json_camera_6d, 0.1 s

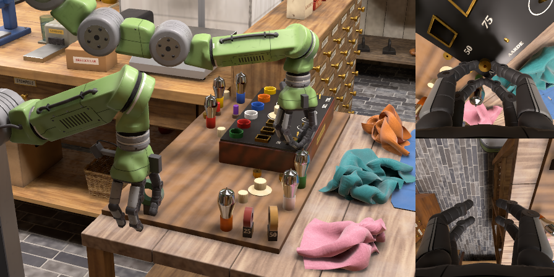R -134 146 1257, 0 90 43, 38 -40 84, 40, tips 18 -28 146, 18 28 146, -18 28 146, -18 -28 146. L 223 7 1661, 3 93 36, 95 -13 27, 16, tips 18 16 146, 18 -16 146, -18 -6 146, -18 4 146. Base. Camera 821, 0 -90 -43
{"right": {"position": [-0.134, 0.146, 1.257], "rotation": [-0.925, -0.162, 0.344, 0.380, -0.397, 0.836], "gripper": 0.040, "thumb": [0.018, -0.028, 0.146], "index": [0.018, 0.028, 0.146], "middle": [-0.018, 0.028, 0.146], "ring": [-0.018, -0.028, 0.146]}, "left": {"position": [0.223, 0.007, 1.661], "rotation": [-0.298, -0.340, 0.892, 0.954, -0.131, 0.269], "gripper": 0.016, "thumb": [0.018, 0.016, 0.146], "index": [0.018, -0.016, 0.146], "middle": [-0.018, -0.006, 0.146], "ring": [-0.018, 0.004, 0.146]}, "base": [0.000, 0.000, 0.000]}

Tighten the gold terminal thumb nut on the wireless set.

{"right": {"position": [-0.134, 0.146, 1.257], "rotation": [-0.925, -0.161, 0.344, 0.380, -0.397, 0.835], "gripper": 0.040, "thumb": [0.018, -0.028, 0.146], "index": [0.018, 0.028, 0.147], "middle": [-0.018, 0.028, 0.147], "ring": [-0.018, -0.028, 0.147]}, "left": {"position": [0.215, 0.007, 1.661], "rotation": [0.188, -0.354, 0.916, 0.982, 0.079, -0.171], "gripper": 0.001, "thumb": [0.019, 0.003, 0.141], "index": [0.018, 0.004, 0.137], "middle": [-0.018, 0.012, 0.136], "ring": [-0.018, -0.016, 0.135]}, "base": [0.000, 0.000, 0.000]}
